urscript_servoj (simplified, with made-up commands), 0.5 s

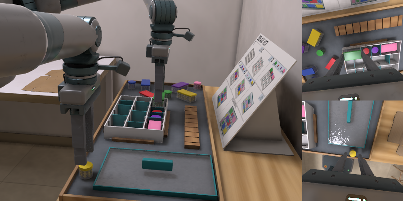R joints 99 45 -101 135 -89 82 -93, 431 -184 857, 0 0 -100, 5 -100 0, 45. L joints 109 42 -114 115 -82 75 -108, 546 211 868, 0 0 -100, 5 -100 0, 69. Torso joints 603. Camera 658 -803 1228, -13 93 -35, 99 15 4
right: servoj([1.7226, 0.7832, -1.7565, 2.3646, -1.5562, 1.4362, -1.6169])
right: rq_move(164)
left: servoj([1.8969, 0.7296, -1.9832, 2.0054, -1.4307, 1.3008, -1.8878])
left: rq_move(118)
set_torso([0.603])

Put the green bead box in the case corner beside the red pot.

left: servoj([1.8749, 0.7250, -1.9993, 2.0050, -1.4566, 1.2777, -1.8801])
left: rq_move(98)
